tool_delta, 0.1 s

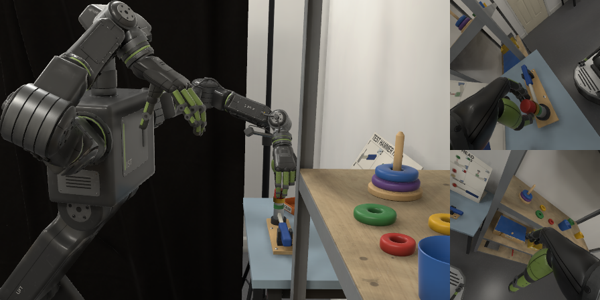R -102 212 1001, 0 100 0, 97 0 -23, 96, tips 15 -12 123, 21 106 124, 4 106 125, -13 107 122, -28 104 102. L 174 520 1507, 0 100 0, -10 0 100, 29, tips 15 -24 124, 24 -68 125, 7 -68 126, -9 -40 66, -21 -39 59. Base. Camera 636, 0 25 97, 100 -1 0

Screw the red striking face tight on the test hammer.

R500500500t500500500r500500500 L500500500500500500484t500495499i500502500m499504498r500501500l500500499 B500500500
